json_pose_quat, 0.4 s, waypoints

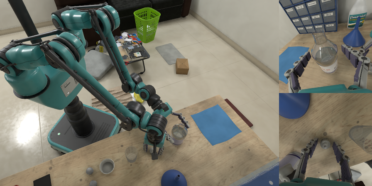R 693 -204 843, 0 0 -100, -100 -9 0, 55. L 794 -104 907, 82 -42 -39, -45 -89 0, 104. Camera 746 -529 1679, -23 59 -77, 93 36 0
{"right": {"position": [0.693, -0.204, 0.843], "rotation": [0.001, -0.738, 0.674, -0.002], "gripper": 0.055}, "left": {"position": [0.794, -0.104, 0.907], "rotation": [0.128, 0.810, -0.193, 0.538], "gripper": 0.104}}

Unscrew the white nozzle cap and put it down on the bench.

{"right": {"position": [0.691, -0.204, 0.870], "rotation": [0.032, -0.737, 0.674, -0.039]}, "left": {"position": [0.772, -0.092, 0.921], "rotation": [0.124, 0.825, -0.201, 0.513], "gripper": 0.103}}
